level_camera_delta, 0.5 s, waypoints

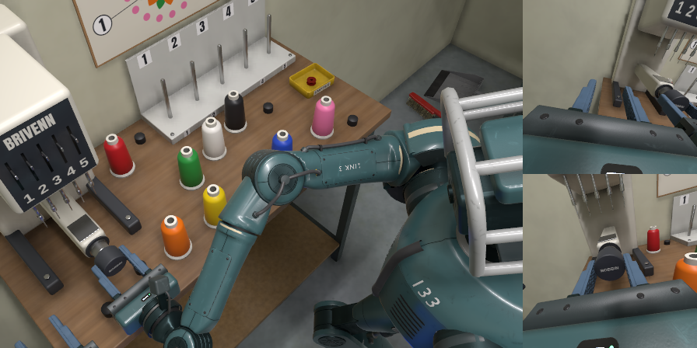R -266 776 401, -71 0 70, 70 0 71, 46. L -348 758 265, -70 0 71, 71 0 70, 48. Base. Camera 901, 0 79 61, 100 0 0

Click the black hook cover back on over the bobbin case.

R500500501500500500487 L500500500500500500500
